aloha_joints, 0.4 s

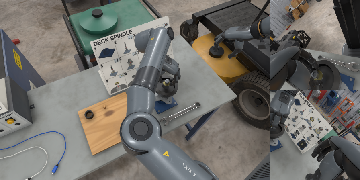R joints 33 107 -22 122 -87 56 -152, 480 -248 285, 1 0 -100, 98 18 1, 44, tips 17 17 123, 26 77 125, 6 77 125, -13 40 67. L joints 86 33 -72 71 126 -87 -83, 556 -11 189, 1 3 -100, 73 68 3, 29, tips 17 -25 123, 26 -71 124, 6 -69 124, -13 -41 62. Torso joints 728. Base. Camera 280 351 822, 43 -30 -85, -59 -81 -1
[1.509, 0.584, -1.264, 1.234, 2.207, -1.520, -1.453, 0.30, 0.017, -0.025, 0.123, 0.026, -0.071, 0.124, 0.006, -0.069, 0.124, -0.013, -0.041, 0.062, 0.574, 1.866, -0.378, 2.124, -1.513, 0.984, -2.648, 0.45, 0.017, 0.017, 0.123, 0.026, 0.077, 0.125, 0.006, 0.077, 0.125, -0.013, 0.040, 0.067, 0.728, 0.000, 0.000, 0.000]

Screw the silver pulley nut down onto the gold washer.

[1.540, 0.893, -1.415, 1.702, 2.058, -0.916, -0.645, 0.28, 0.017, -0.025, 0.123, 0.026, -0.069, 0.124, 0.006, -0.069, 0.125, -0.013, -0.040, 0.066, 0.575, 1.866, -0.377, 2.124, -1.513, 0.986, -2.648, 0.45, 0.017, 0.017, 0.123, 0.026, 0.076, 0.125, 0.006, 0.077, 0.125, -0.013, 0.040, 0.066, 0.728, 0.000, 0.000, 0.000]
